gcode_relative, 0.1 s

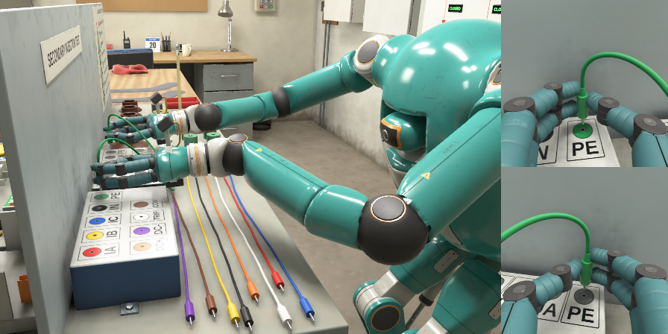R 745 -260 893, 99 12 -10, 13 -99 11, 4, tips 0 -9 144, 12 12 145, -12 12 146. L 742 50 916, 99 -10 -9, -11 -99 -6, 4, tips 0 9 144, 12 -11 146, -12 -12 146. Base. Camera 667 805 1189, -22 -91 -34, -97 23 1

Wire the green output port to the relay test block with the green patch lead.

T1 G91 G1 X-0.7 Y0.4 Z-2.9 A0.0 B0.0 C0.0 S0.0
T2 G91 G1 X0.3 Y-0.6 Z-2.8 A0.0 B0.0 C0.0 S0.0
